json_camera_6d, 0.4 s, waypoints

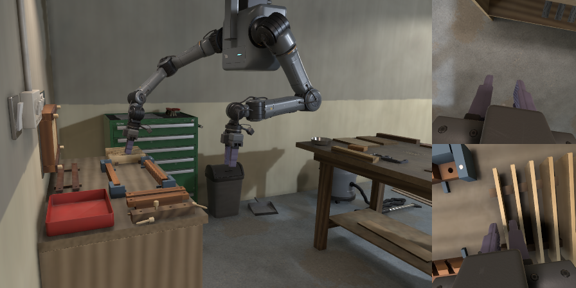R -467 39 1730, -24 97 9, -41 -18 89, 18. L 57 75 1313, -10 99 12, -39 -15 91, 35. Base. Camera 458, 2 -98 -20
{"right": {"position": [-0.467, 0.039, 1.730], "rotation": [-0.881, -0.175, -0.439, -0.409, -0.184, 0.894], "gripper": 0.018}, "left": {"position": [0.057, 0.075, 1.313], "rotation": [-0.916, -0.042, -0.398, -0.388, -0.152, 0.909], "gripper": 0.035}, "base": [0.000, 0.000, 0.000]}

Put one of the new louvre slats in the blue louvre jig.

{"right": {"position": [-0.467, 0.061, 1.736], "rotation": [-0.880, -0.182, -0.440, -0.407, -0.189, 0.893], "gripper": 0.018}, "left": {"position": [0.057, 0.075, 1.313], "rotation": [-0.916, -0.042, -0.398, -0.388, -0.152, 0.909], "gripper": 0.035}, "base": [0.000, 0.000, 0.000]}
